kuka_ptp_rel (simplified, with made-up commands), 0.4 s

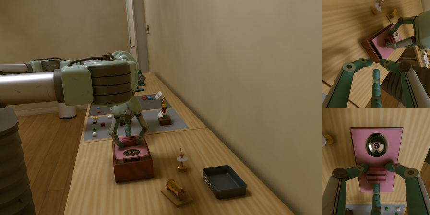R joints 89 25 -92 92 -125 106 84, 526 -99 95, 0 1 -100, -64 77 0, 47, tips 0 -31 146, 28 17 146, -27 16 146. L joints 79 22 -72 61 -98 102 -106, 577 40 138, -23 -63 -74, -26 -70 67, 21, tips 0 18 147, 16 -10 147, -16 -9 147. Torso joints 325. Camera 186 -919 453, 47 84 -28, 86 -51 -6

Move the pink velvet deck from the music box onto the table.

R: PTP_REL {A1 1.00, A2 12.57, A3 -0.10, A4 12.29, A5 0.36, A6 0.49, A7 -0.54}
R: GRIP(32.2)
L: GRIP(20.8)
